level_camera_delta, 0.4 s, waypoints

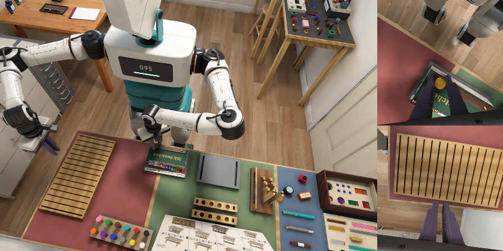R -510 875 397, 0 100 0, -20 0 -98, 10. L -100 950 473, 0 100 0, 86 0 51, 23. Base. Camera 1032, 5 85 53, 100 -5 0

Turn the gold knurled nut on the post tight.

R500500500 L501500499499605500477 B500500500
